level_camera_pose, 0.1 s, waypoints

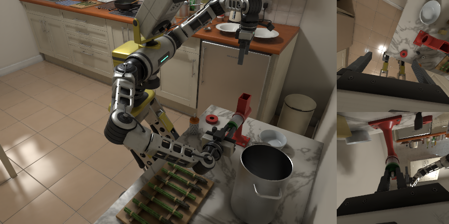R 225 603 728, 58 0 82, -82 6 57, 18. L 321 435 1020, 0 100 0, -42 0 -91, 110. Base. Camera 1539, -1 58 81, 100 1 0
R556651432558500582418506557018 L580609505500600500458500409110 B500500500

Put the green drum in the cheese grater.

R564651442560499580420506560000
